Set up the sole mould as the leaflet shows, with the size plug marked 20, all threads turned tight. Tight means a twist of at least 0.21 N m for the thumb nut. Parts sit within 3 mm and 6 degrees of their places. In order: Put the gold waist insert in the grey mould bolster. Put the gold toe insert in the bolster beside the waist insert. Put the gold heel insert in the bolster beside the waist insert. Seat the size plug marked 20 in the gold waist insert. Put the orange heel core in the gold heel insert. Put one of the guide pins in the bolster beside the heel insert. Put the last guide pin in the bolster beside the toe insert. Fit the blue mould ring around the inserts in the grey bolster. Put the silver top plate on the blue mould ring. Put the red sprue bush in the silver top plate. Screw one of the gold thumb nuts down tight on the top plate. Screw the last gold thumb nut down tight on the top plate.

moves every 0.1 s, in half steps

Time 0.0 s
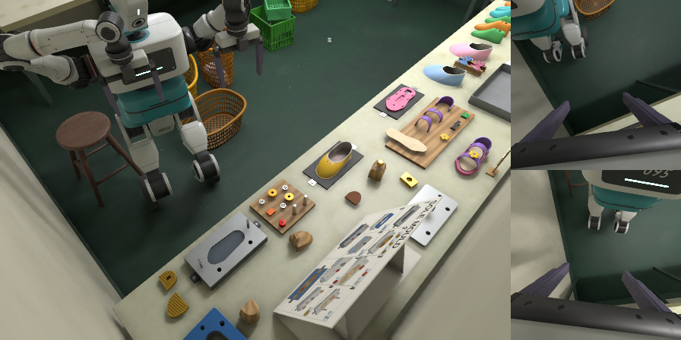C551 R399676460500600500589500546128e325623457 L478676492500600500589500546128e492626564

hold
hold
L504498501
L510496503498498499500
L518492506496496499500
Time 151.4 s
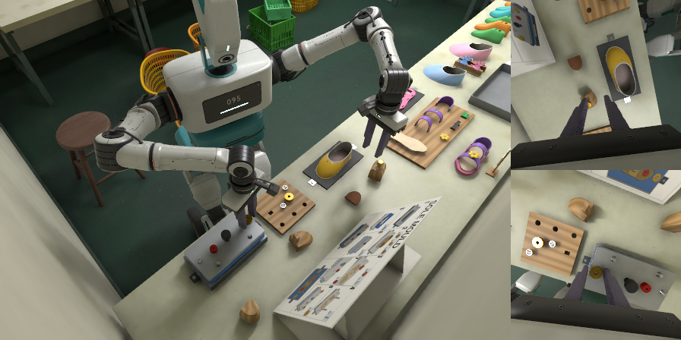C551 R484718379500600500452500412037e409646385 L583705434501600500443500582040e582639509

R500500500500384500500
R502500501500386500500
R500502500500386500500
R500500500500386500500e500514494
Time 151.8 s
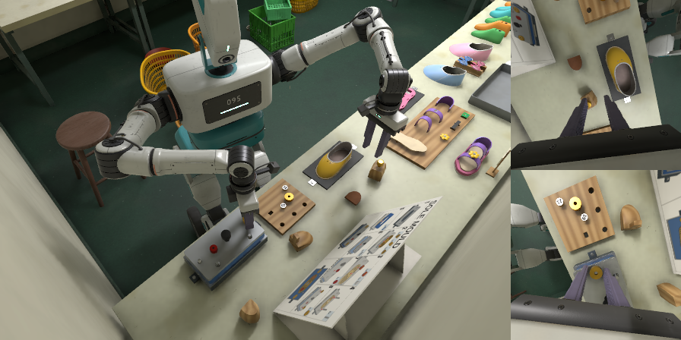C551 R484719379500600500526500403037e409650383 L583705434501600500443500582040e582640509

R500500500500386500500
R500500500500386500500
R500502500500386500500
R500500500500384500500e501512496
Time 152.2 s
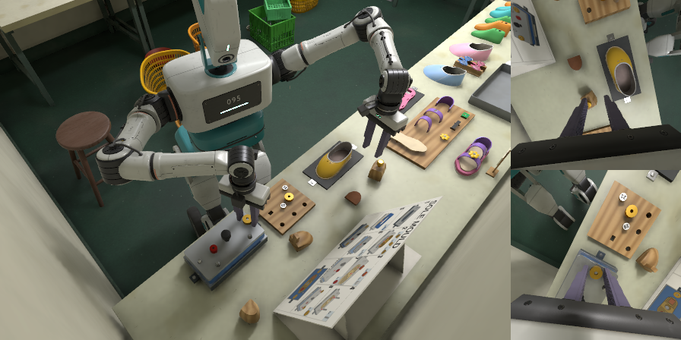C551 R484719379500600500594500467037e409654382 L583705434501600500443500582040e582639509

R500500500500384500500
R500500500500386500500
R500500500500386500500
R500500500500386500500e505508498
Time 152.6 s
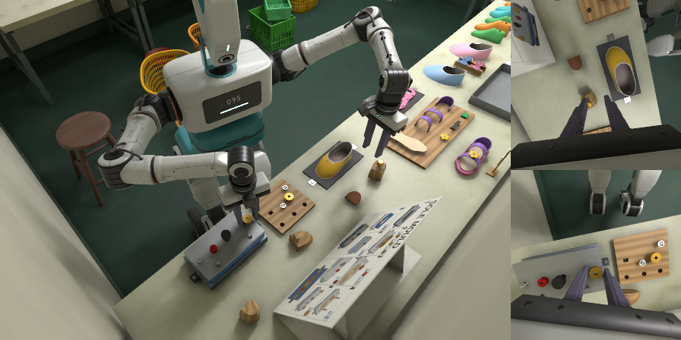C551 R484719379500600501586499551037e409657381 L583705434501600500443500582040e582639509

R500500500499392502463
R500500500500428500500
R500500500500468500500
hold
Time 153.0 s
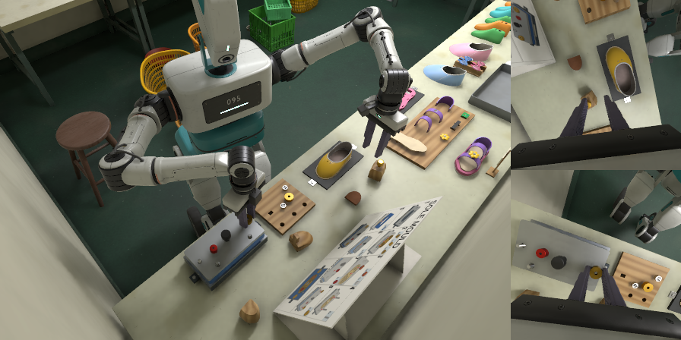C551 R484719379500600500556500583028e409659380 L583705434501600500443500582040e582639509

hold
R500500500500500500500
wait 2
R500500500500546500500
R500500500500592500500
